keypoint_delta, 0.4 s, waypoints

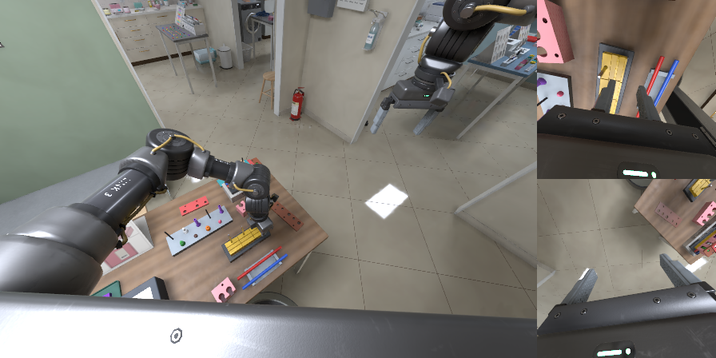R 358 305 420, 0 100 0, -100 0 4, 110. L -33 690 293, 0 100 0, 58 0 -82, 37. Base. Camera 1620, 0 78 62, 100 0 0

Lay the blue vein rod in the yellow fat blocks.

R500500500 L547572386494500509508500489 B500500500
